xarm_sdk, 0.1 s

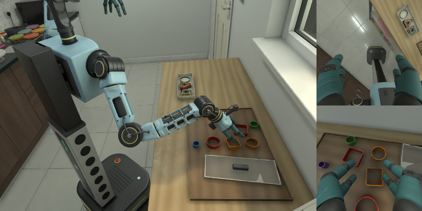R 348 -663 79, 50 -41 -77, -65 -76 -1, 62, tips 19 -39 131, 19 39 131, -19 39 131, -19 -38 131. L 437 167 477, 0 0 -100, 0 -100 0, 112, tips 19 66 131, 19 -66 131, -19 -66 131, -19 66 131. Base. Camera -335 -932 775, 54 59 -60, 68 -73 -10
right.set_servo_cartesian([347.8, -662.8, 79.5, -179.2, -40.0, -40.7])
right.set_gripper_position(469)
right.move_thumb(18.6, -39.1, 131.1)
right.move_index(18.6, 38.8, 130.9)
right.move_middle(-18.6, 38.7, 130.7)
right.move_ring(-18.6, -38.3, 130.5)
left.set_servo_cartesian([437.2, 166.8, 477.2, -180.0, 0.1, 0.0])
left.set_gripper_position(850)
left.move_thumb(18.6, 66.1, 131.0)
left.move_index(18.6, -66.1, 131.0)
left.move_middle(-18.6, -66.1, 131.0)
left.move_ring(-18.6, 66.1, 131.0)
base.move(0.0, 0.0, 0.0)

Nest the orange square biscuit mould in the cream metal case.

right.set_servo_cartesian([340.7, -676.2, 71.3, -179.8, -40.1, -42.5])
right.set_gripper_position(472)
right.move_thumb(18.6, -39.2, 131.1)
right.move_index(18.6, 39.0, 130.9)
right.move_middle(-18.6, 39.0, 130.7)
right.move_ring(-18.6, -38.6, 130.5)
left.set_servo_cartesian([437.2, 166.9, 477.2, -180.0, 0.1, 0.0])
